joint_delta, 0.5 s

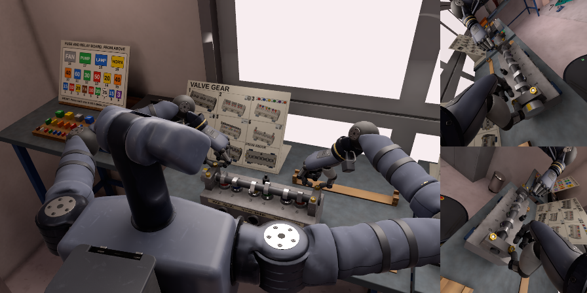R joints 86 74 -81 106 118 -70 -51, 458 -282 149, 1 -1 -100, 18 98 -1, 7, tips 12 30 108, 18 62 108, 6 44 74, -10 40 66, -21 39 60. L joints 88 30 -83 88 114 -69 -46, 512 26 149, -1 0 -100, 18 98 0, 7, tips 24 -30 107, 18 -61 108, 7 -43 74, -10 -40 66, -21 -39 59. Torso joints 621. Base. Camera -351 -263 874, 78 25 -58, 25 -97 -8

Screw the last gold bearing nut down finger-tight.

R495507504492508492487505t506497499i499504500m500500500r500500500l500500500 L500508500502501500493504t493502499i499496500m500500500r500500500l500500500 T499 B500500499
